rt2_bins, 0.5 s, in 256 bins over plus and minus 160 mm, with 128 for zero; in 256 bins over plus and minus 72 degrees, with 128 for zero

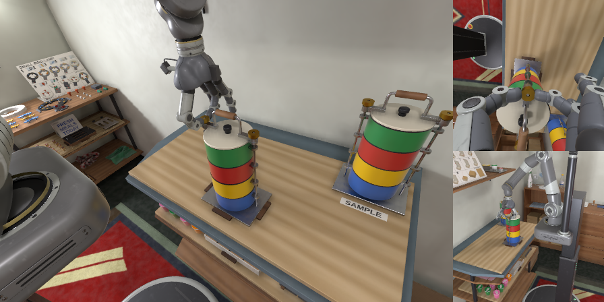R 465 -35 290, 1 0 -100, 100 8 1, 19, tips 0 -23 157, 30 97 175, 0 19 159, -30 94 176. Base. Camera 115 -411 582, 58 52 -62, 60 -79 -11

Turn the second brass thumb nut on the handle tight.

0 128 128 128 128 128 128 202 128 111 134 128 135 125 128 150 137 128 133 125 128 128 128
